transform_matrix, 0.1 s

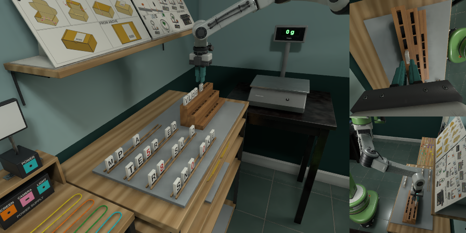R 780 -368 172, 0 0 -100, -99 12 0, 13. Base. Camera 511 656 520, 33 -83 -46, -94 -35 -4
matrix: -0.124 -0.992 0.003 0.780 -0.992 0.124 -0.001 -0.368 0.001 -0.004 -1.000 0.172; gripper: 0.013
base: 0.000 0.000 0.000

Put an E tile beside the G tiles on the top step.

matrix: -0.123 -0.992 0.003 0.786 -0.992 0.123 -0.001 -0.334 0.001 -0.003 -1.000 0.189
